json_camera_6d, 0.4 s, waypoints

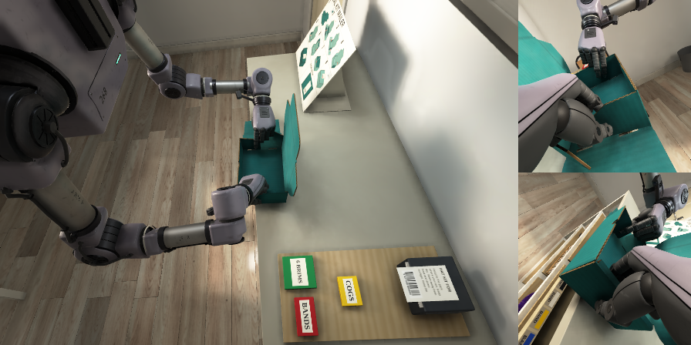R -2 83 814, 42 50 76, 1 -84 55, 7, tips 15 39 123, 22 61 124, 5 61 124, -12 43 55, -28 39 51. L -6 -105 941, -6 78 62, -12 -62 77, 0, tips 14 -45 123, 21 -55 126, 5 -44 63, -12 -43 56, -28 -40 51. Base. Camera 1559, -8 -55 -83
{"right": {"position": [-0.002, 0.083, 0.814], "rotation": [-0.908, 0.221, 0.356, 0.011, -0.836, 0.548], "gripper": 0.007, "thumb": [0.015, 0.039, 0.123], "index": [0.022, 0.061, 0.124], "middle": [0.005, 0.061, 0.124], "ring": [-0.012, 0.043, 0.055], "little": [-0.028, 0.039, 0.051]}, "left": {"position": [-0.006, -0.105, 0.941], "rotation": [-0.990, 0.028, -0.135, -0.123, -0.623, 0.772], "gripper": 0.000, "thumb": [0.014, -0.045, 0.123], "index": [0.021, -0.055, 0.126], "middle": [0.005, -0.044, 0.063], "ring": [-0.012, -0.043, 0.056], "little": [-0.028, -0.040, 0.051]}, "base": [0.000, 0.000, 0.000]}

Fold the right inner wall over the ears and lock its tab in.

{"right": {"position": [-0.003, 0.082, 0.817], "rotation": [-0.908, 0.219, 0.357, 0.013, -0.837, 0.547], "gripper": 0.007, "thumb": [0.014, 0.039, 0.123], "index": [0.022, 0.060, 0.124], "middle": [0.005, 0.062, 0.124], "ring": [-0.012, 0.043, 0.055], "little": [-0.027, 0.039, 0.052]}, "left": {"position": [-0.007, -0.104, 0.943], "rotation": [-0.990, 0.025, -0.135, -0.121, -0.624, 0.772], "gripper": 0.000, "thumb": [0.018, -0.064, 0.114], "index": [0.019, -0.033, 0.115], "middle": [0.005, -0.045, 0.063], "ring": [-0.012, -0.043, 0.056], "little": [-0.028, -0.041, 0.051]}, "base": [0.000, 0.000, 0.000]}
